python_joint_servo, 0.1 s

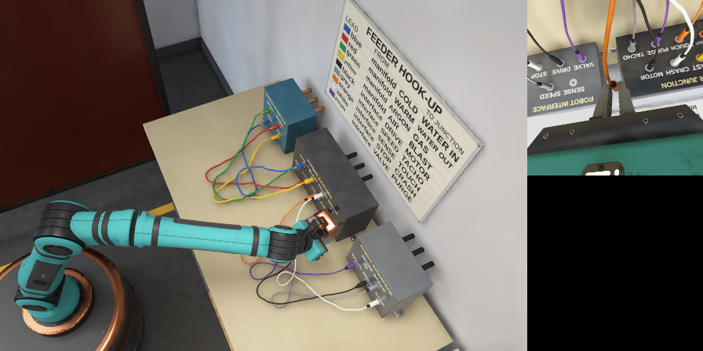R joints 40 23 76 36 42 -50, 864 -554 175, 74 -11 -66, 15 99 0, 12. Camera 374 -826 1352, 34 40 -85, 79 -62 3
arm.servo_j([0.694, 0.405, 1.323, 0.622, 0.737, -0.864])
arm.gripper.move(0.012)

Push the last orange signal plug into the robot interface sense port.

arm.servo_j([0.767, 0.490, 1.222, 0.620, 0.759, -0.870])
arm.gripper.move(0.000)
